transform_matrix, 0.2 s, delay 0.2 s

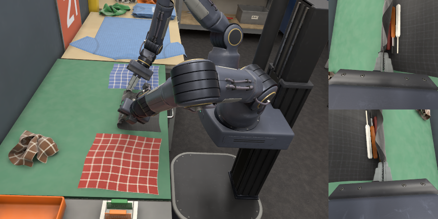R 474 -112 785, 44 54 -72, 85 0 52, 2. L 475 84 783, 44 -54 -72, -85 1 -52, 2. Base. Camera 384 875 1443, -6 -79 -61, -100 2 7
right matrix: -0.282 0.852 0.442 0.474 0.843 0.000 0.538 -0.112 0.458 0.524 -0.718 0.785; gripper: 0.002
left matrix: -0.287 -0.853 0.437 0.475 -0.843 0.007 -0.539 0.084 0.456 -0.522 -0.721 0.783; gripper: 0.002
base: 0.000 0.000 0.000

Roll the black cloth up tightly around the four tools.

right matrix: -0.342 0.828 0.444 0.470 0.791 -0.001 0.612 -0.113 0.507 0.560 -0.655 0.783; gripper: 0.000
left matrix: -0.345 -0.829 0.441 0.471 -0.787 -0.001 -0.617 0.086 0.511 -0.560 -0.652 0.781
